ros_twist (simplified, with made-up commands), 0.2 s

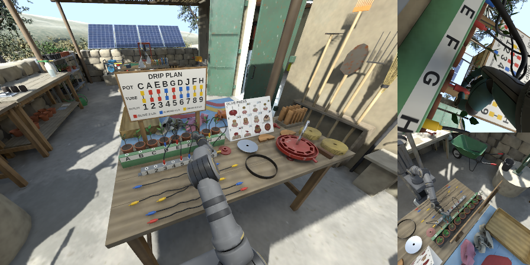R 751 -138 973, 74 -61 -27, 67 71 22, 2, tips 14 28 90, 17 47 92, 5 38 53. Base. Head -20 34. Camera 23 129 1513, 78 -28 -57, -34 -94 0

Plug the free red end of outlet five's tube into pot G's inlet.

twist: {linear: {x: 0.000, y: 0.002, z: -0.003}, angular: {x: 0.01, y: 0.05, z: 0.00}}
gripper: {position: 0.000}
thumb: {thumb_x: 0.000, thumb_y: 0.000, thumb_z: 0.000}
index: {index_x: 0.000, index_y: 0.000, index_z: 0.000}
middle: {middle_x: 0.000, middle_y: 0.000, middle_z: 0.000}
cmd_vel: {linear: {x: 0.000, y: 0.000}, angular: {z: 0.00}}
head: {pan: 0.00, tilt: 0.00}
